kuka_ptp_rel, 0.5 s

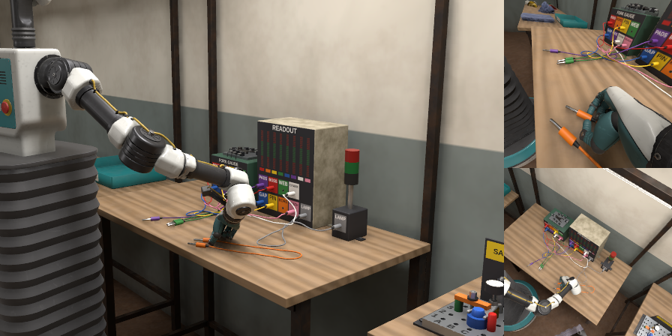R joints -12 59 71 112 -70 -60, 264 -471 846, -25 38 -89, 83 56 1, 2, tips 18 34 106, 18 58 107, 7 43 69, -10 40 61, -21 40 55. Torso joints 457. Base. Camera -990 -1556 1435, 79 58 -21, 59 -80 0

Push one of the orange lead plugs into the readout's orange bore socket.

PTP_REL {A1 -7.12, A2 7.81, A3 8.30, A4 5.59, A5 9.63, A6 10.03}
GRIP(0.0)
SET_thumb({thumb_x 0.5, thumb_y 3.9, thumb_z -1.3})
SET_index({index_x 1.2, index_y -3.5, index_z -0.6})
SET_middle({middle_x 0.1, middle_y 0.1, middle_z -3.9})
SET_ring({ring_x 0.2, ring_y 1.4, ring_z -4.3})
SET_little({little_x -0.6, little_y 0.7, little_z -2.6})
